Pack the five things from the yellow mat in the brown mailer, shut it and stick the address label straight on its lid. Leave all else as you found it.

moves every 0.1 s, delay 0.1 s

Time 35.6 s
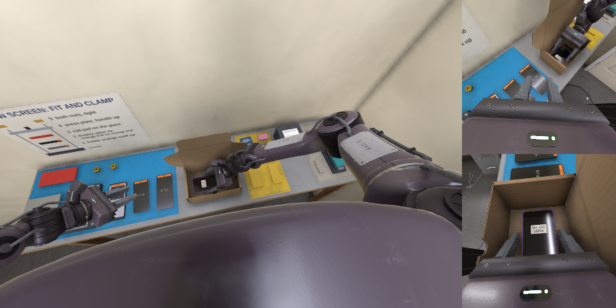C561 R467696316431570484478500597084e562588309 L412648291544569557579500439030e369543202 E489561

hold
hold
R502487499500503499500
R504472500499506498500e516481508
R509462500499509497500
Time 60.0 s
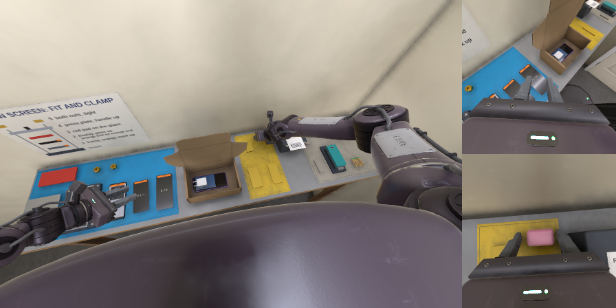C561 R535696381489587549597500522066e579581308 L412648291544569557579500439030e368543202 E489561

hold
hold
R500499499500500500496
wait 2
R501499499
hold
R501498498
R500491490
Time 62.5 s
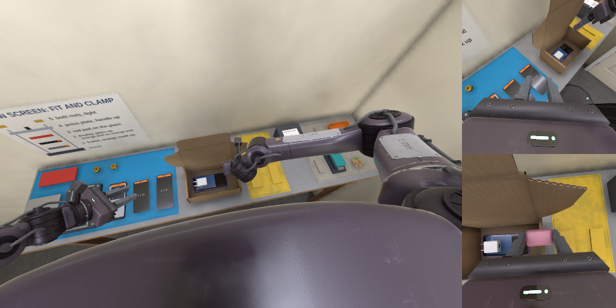C561 R497673329490587549598500522055e579584306 L412648291544569557579500439030e369543202 E489561

R476505491
R488503495
hold
hold
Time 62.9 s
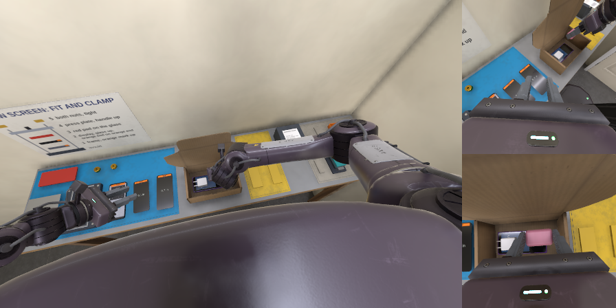C561 R485675326490587549598499521055e569591306 L413648291544569557579500439030e369543202 E489561

hold
hold
hold
R501511500
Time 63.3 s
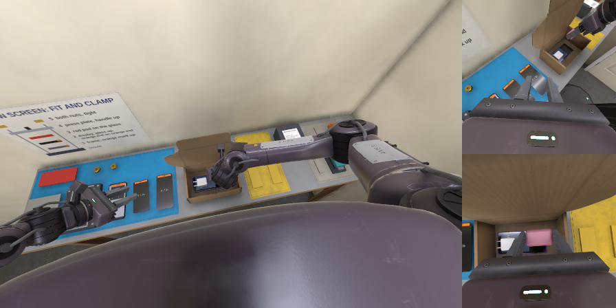C561 R485675326490587549598500522055e568591306 L412648291544569557579500439030e369543202 E489561

R501525500
R501532500
R502532499
R502526499
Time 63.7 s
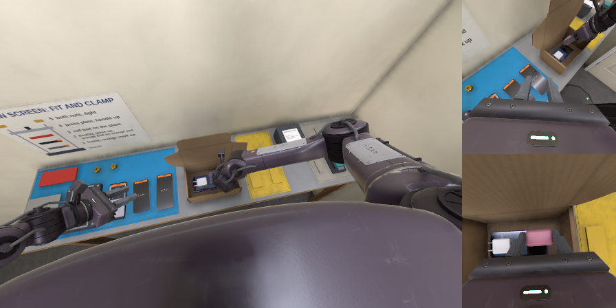C561 R485687326490587549598499521055e565591307 L412648291544569557579500439030e369543202 E489561

R501517499
R501509499
hold
hold
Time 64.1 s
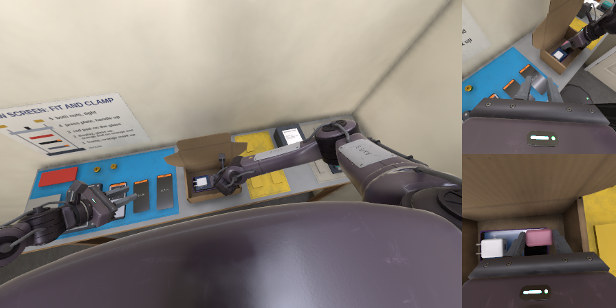C561 R485693326490587549598500522055e562592306 L413648291544569557579500439030e369543202 E489561

hold
R501499499500500501510
hold
hold
hold
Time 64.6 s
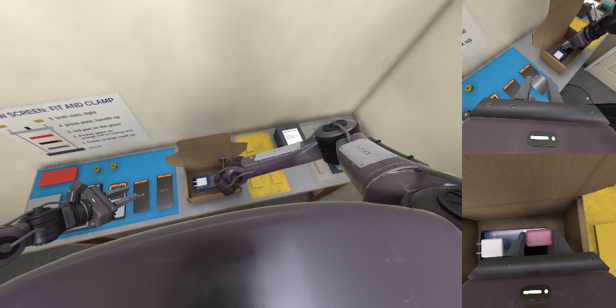C561 R485693326489587549598500522055e562592306 L413648291544569557579500439030e369543202 E489561

hold
hold
hold
hold
R502489498501496500500 L502500503500501500500
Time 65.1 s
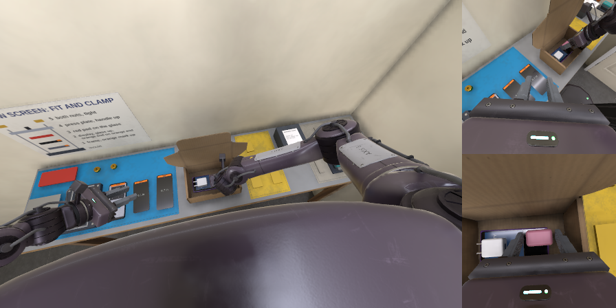C561 R485693326489587549598500522065e562592307 L413648291544569557579500439030e369543202 E489561

R502477496501492501500 L504501508500503500500
R503470496501488502500 L505501511500505500500
R506468494502485503500 L504501512500506500500
R508469492502483503500 L505502513500506500500
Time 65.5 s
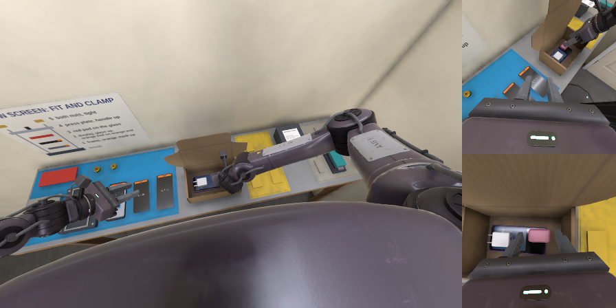C561 R486683325480585548593502536065e567586310 L414649295548569554576499435030e368545205 E489561

R510471491502483503500 L505503514501507500500
R513473493502483504500 L505503513500508500500
R515476493502482503500e535476494 L505503513500508500500
R517479494501482503500e542486483 L506503514500508500500
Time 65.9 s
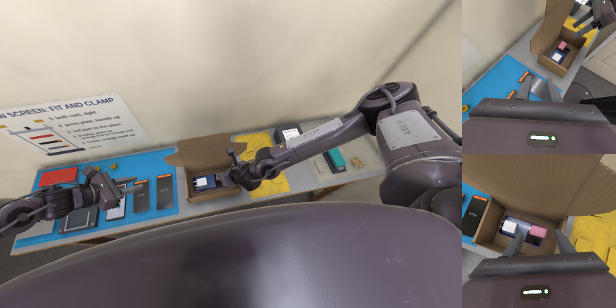C561 R490670321464583543581505559065e578571313 L415651301554569548568499426030e367550211 E489561

R520482495501483503500e544490476 L506503513500508500500
R522484498502483504500e540489474 L506503512500508500500
R523487499502483504500e536489473 L506503512500508500500
R524490501502482503500e531490473 L505503512500509500500
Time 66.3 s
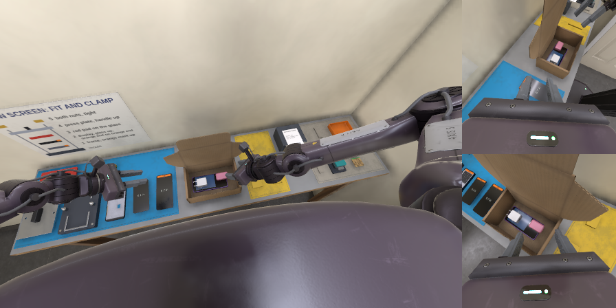C561 R499663320449580533562507578065e597565304 L417652308560569541558499418030e366555218 E489561

R525494503502482503500 L505503512500509500500
R525496505502483503500 L506502512501508500500
R524498507502483503500e515493483 L507502512500508500500
R523499510502483504500 L508502512500508500500
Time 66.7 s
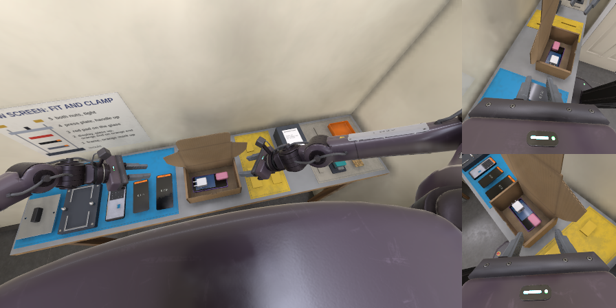C561 R509660322439576520538506592065e608560293 L419654313565568533546499411030e366560226 E489561

R523501512502483504500 L508502512500508500500
R519500517502483503500 L508502512500508501500
R515500520502483503500 L509501512500508500500
R507498524502482503500 L509500511500507500500
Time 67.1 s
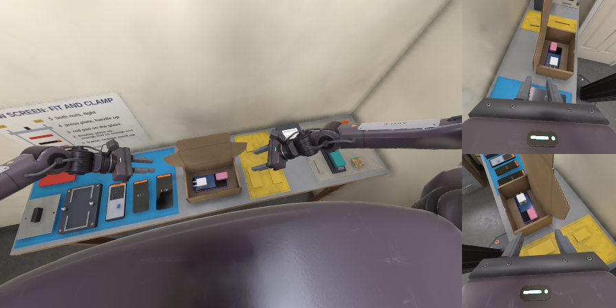C561 R518660329431572505512504599065e611558290 L422655319568569525535499406030e368564236 E489561

R501496526501482503500 L509500509500506500500
R493491525501484503500 L508500507500505500500
R488489522502486502500 L507499506501504500500
R487489517502489502500 L505499504500503500500
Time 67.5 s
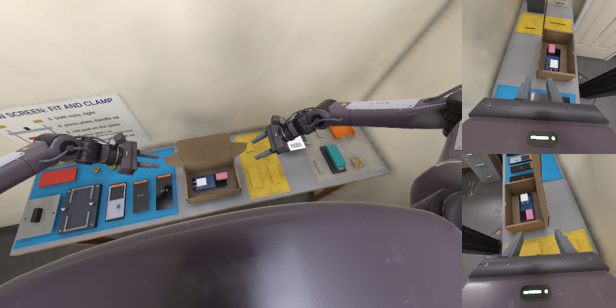C561 R517658340428569488486502599065e603558298 L426655323571568519526499404030e370566243 E489561

R490491510501493501500 L504499502500502500500
R495495504
hold
hold
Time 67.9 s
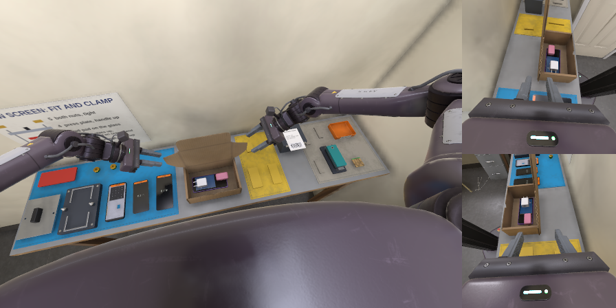C561 R514655344429568483477501597065e597557304 L428655325571568517524499403030e371566246 E489561

L501499499
R499501499500500500461 L501500500500501500496
R493506498 L507506501
R488511496500501500500 L513512503500501500500
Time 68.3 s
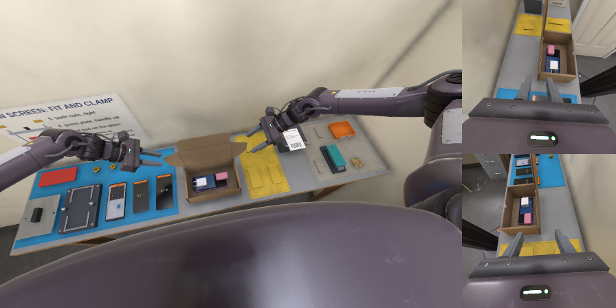C561 R513656345429568483477501597065e597557305 L428655325571568517523499403030e371567247 E489561

R485514495 L515514503
R485513495 L515513503
R488511495 L513512501
R491508496 L510508500
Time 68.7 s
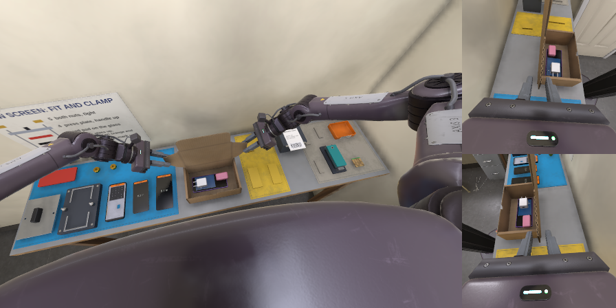C561 R507662343429568483478501598026e593561306 L435662327571568516522499403026e374570251 E489561

R495504498 L505503499
L502501499
hold
hold
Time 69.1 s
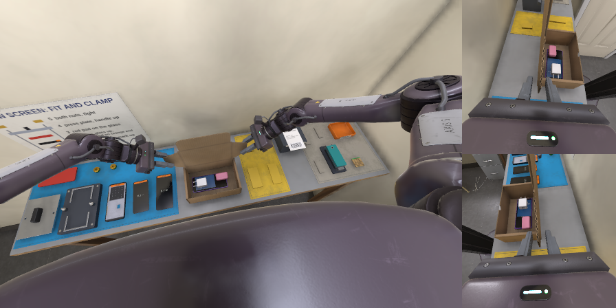C561 R505664342429568483478501598026e591563307 L436664327571568516523499403026e375572252 E489561

hold
hold
L500499498
hold
L500499498
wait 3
R500500498500500500474 L500499499501500500474
hold
R500499499
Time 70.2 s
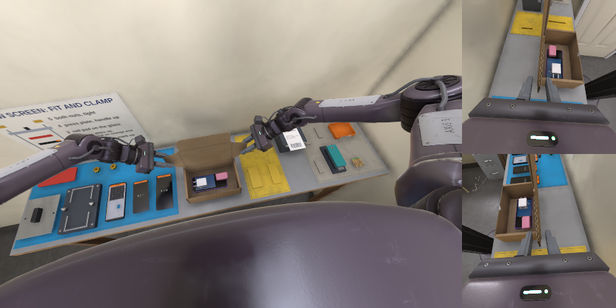C561 R505664342429568483478501598026e591563307 L436664327571568516523500403026e375572252 E489561

L501499499
R501499499
hold
hold
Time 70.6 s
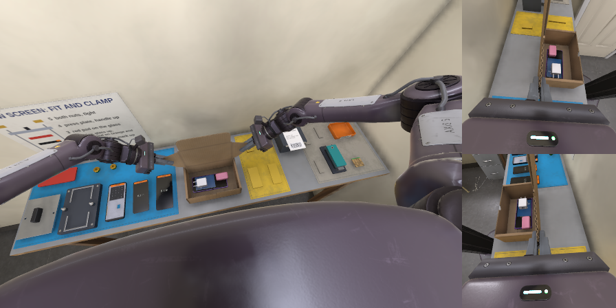C561 R505664342429568484478501598002e591563307 L436663327571568516523500403002e375572252 E489561

hold
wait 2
R501499497500505500500 L501500497500495500500
R501499495500511500500 L502500495500490500500
R501499493501515500500 L503500493501486500500
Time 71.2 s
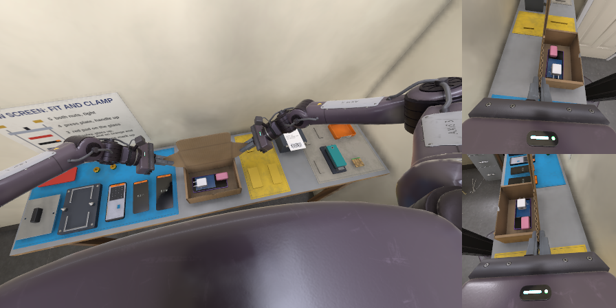C561 R505664342428568488484500599002e593563306 L437663326570568520528500404002e375572250 E489561

R501499492501517501500 L503499492501483500500
R500499492501518501500e513504487 L504499492501481500500
R499499493501519501500e511503488 L504500494501480500500
R499500492501519501500 L504500494501481500500
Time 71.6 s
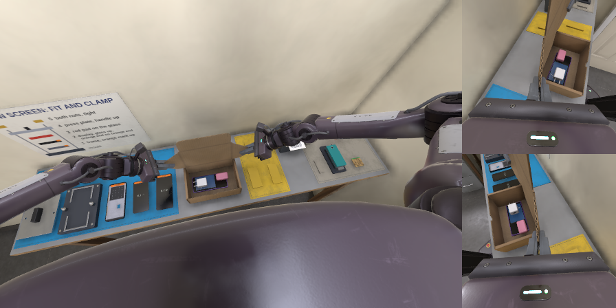C561 R505664339427568509510498599002e601564300 L438664324562568539552501415002e371573240 E489561

R498500492501519501500 L504500494501481500500
R498500492501519501500 L505500494502481500500
R497500492502518502500 L505500494502481500500
R497500492502518502500 L505501494503482500500
